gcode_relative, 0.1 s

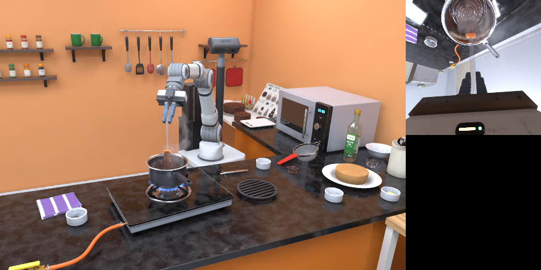R 531 -529 367, 50 -49 -71, 70 72 0, 11. Base. Camera 1650 -1088 740, -79 51 -33, 54 84 2

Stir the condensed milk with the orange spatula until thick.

G91 G1 X-4.0 Y5.6 Z13.9 A1.4 B-0.2 C-0.5 S0.0
